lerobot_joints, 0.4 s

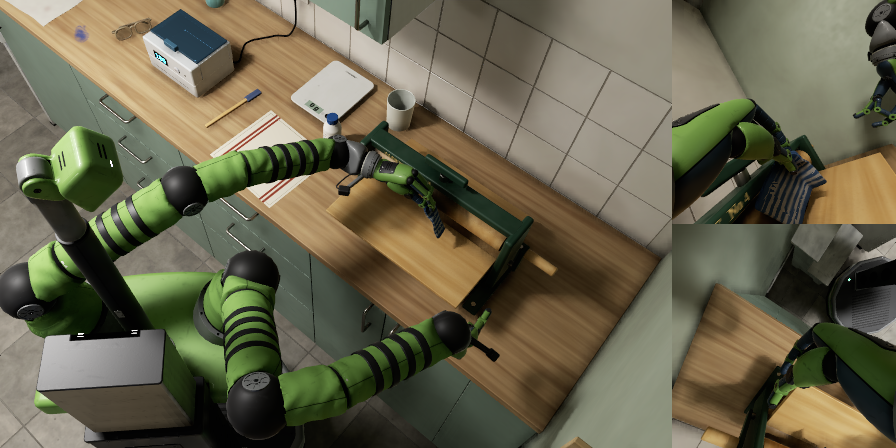R joints 13 -59 -65 121 130 -50 -23, -46 -732 1109, 63 -63 -46, -32 32 -89, 19, tips 16 17 147, 15 67 144, 6 34 83. L joints -70 83 -12 46 -72 -56 66, 226 -651 1158, -37 -69 -62, 29 55 -78, 0, tips 17 -30 147, 20 -47 145, 7 -37 67. Torso joints 541. Camera -551 -370 2412, 51 -4 -86, -7 -100 1
{"right_j1.pos": 13.2, "right_j2.pos": -59.4, "right_j3.pos": -65.4, "right_j4.pos": 121.2, "right_j5.pos": 129.6, "right_j6.pos": -50.1, "right_j7.pos": -22.9, "right_grip.pos": 16, "right_thumb_x.pos": 16.0, "right_thumb_y.pos": 17.1, "right_thumb_z.pos": 146.6, "right_index_x.pos": 15.0, "right_index_y.pos": 67.3, "right_index_z.pos": 144.0, "right_middle_x.pos": 6.0, "right_middle_y.pos": 34.0, "right_middle_z.pos": 82.9, "left_j1.pos": -70.4, "left_j2.pos": 83.3, "left_j3.pos": -12.3, "left_j4.pos": 46.3, "left_j5.pos": -72.0, "left_j6.pos": -55.7, "left_j7.pos": 65.7, "left_grip.pos": 0, "left_thumb_x.pos": 16.7, "left_thumb_y.pos": -29.9, "left_thumb_z.pos": 147.0, "left_index_x.pos": 20.1, "left_index_y.pos": -46.8, "left_index_z.pos": 144.7, "left_middle_x.pos": 6.6, "left_middle_y.pos": -36.8, "left_middle_z.pos": 67.1, "t1.pos": 541.1}

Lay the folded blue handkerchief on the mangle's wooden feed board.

{"right_j1.pos": 13.2, "right_j2.pos": -59.5, "right_j3.pos": -65.4, "right_j4.pos": 121.1, "right_j5.pos": 129.6, "right_j6.pos": -50.1, "right_j7.pos": -23.0, "right_grip.pos": 15, "right_thumb_x.pos": 15.1, "right_thumb_y.pos": 15.0, "right_thumb_z.pos": 146.4, "right_index_x.pos": 14.9, "right_index_y.pos": 66.9, "right_index_z.pos": 143.5, "right_middle_x.pos": 6.1, "right_middle_y.pos": 33.8, "right_middle_z.pos": 81.8, "left_j1.pos": -69.7, "left_j2.pos": 78.4, "left_j3.pos": -9.9, "left_j4.pos": 61.6, "left_j5.pos": -67.3, "left_j6.pos": -58.5, "left_j7.pos": 53.0, "left_grip.pos": 0, "left_thumb_x.pos": 16.4, "left_thumb_y.pos": -44.9, "left_thumb_z.pos": 146.0, "left_index_x.pos": 18.4, "left_index_y.pos": -28.9, "left_index_z.pos": 135.3, "left_middle_x.pos": 6.9, "left_middle_y.pos": -36.3, "left_middle_z.pos": 66.6, "t1.pos": 541.1}
